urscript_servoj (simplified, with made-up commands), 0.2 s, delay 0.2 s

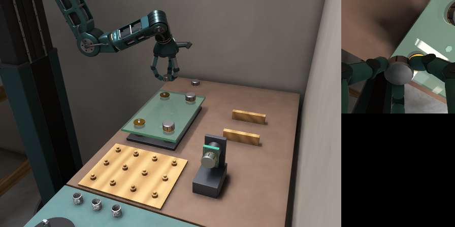R joints -11 13 101 41 -103 112, 436 137 123, 0 0 -100, 3 -100 0, 33, tips 0 -24 151, 22 13 151, -22 13 152. Torso joints 819. Base. Camera 862 -926 619, -32 80 -51, 94 35 -3
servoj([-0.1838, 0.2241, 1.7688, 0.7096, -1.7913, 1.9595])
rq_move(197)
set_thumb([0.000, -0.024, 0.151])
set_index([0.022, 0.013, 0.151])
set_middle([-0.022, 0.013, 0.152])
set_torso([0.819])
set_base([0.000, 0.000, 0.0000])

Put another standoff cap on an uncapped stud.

servoj([-0.0720, 0.2410, 1.7766, 0.7526, -1.9174, 1.8688])
rq_move(222)
set_thumb([0.000, -0.008, 0.145])
set_index([0.004, 0.001, 0.141])
set_middle([-0.001, 0.001, 0.141])
set_base([0.000, 0.000, -0.0001])
